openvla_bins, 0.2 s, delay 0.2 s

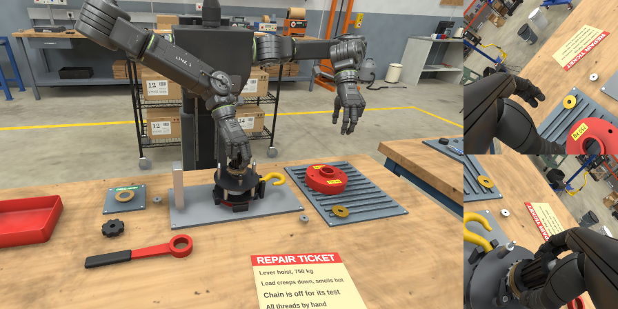R 14 15 733, -5 87 50, 56 44 -71, 44, tips 13 11 105, 20 67 105, 5 68 105, -8 34 57, -18 33 49. L 308 -83 762, -4 87 48, -8 -48 87, 60, tips 12 -3 105, 20 -76 105, 5 -76 106, -8 -34 55, -18 -33 50. Base. Camera 508, 4 -87 -49

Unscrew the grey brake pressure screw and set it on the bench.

127 128 128 124 193 165 140 128 128 128 128 128 128 128 128 128 128 128 128 128 128 128 128 128 128 128 128 128 192 128 128 128 128 128 128 128 128 128 128 128 128 128 128 128 128 128 128
